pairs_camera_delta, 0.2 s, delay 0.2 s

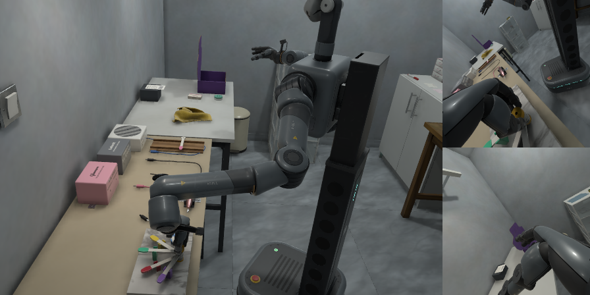R 166 -469 1845, -97 12 21, 11 -54 83, 96, tips 17 -13 122, 29 106 123, 6 107 125, -18 107 121. L -119 286 1055, -6 89 46, -13 45 -88, 19, tips 17 -28 123, 25 -64 124, 6 -64 123, -13 -42 57. Camera 818, 5 -88 -46

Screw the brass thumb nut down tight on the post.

R: position x=+0 y=+0 z=+1 rotation rx=+0.0 ry=+0.1 rz=+0.0 | L: position x=-2 y=-2 z=+0 rotation rx=-2.3 ry=+38.0 rz=+19.1 grip=-15 thumb thumb_x=+1 thumb_y=-17 thumb_z=-5 index index_x=-1 index_y=+7 index_z=-2 middle middle_x=+0 middle_y=+6 middle_z=-3 ring ring_x=+0 ring_y=+1 ring_z=+0
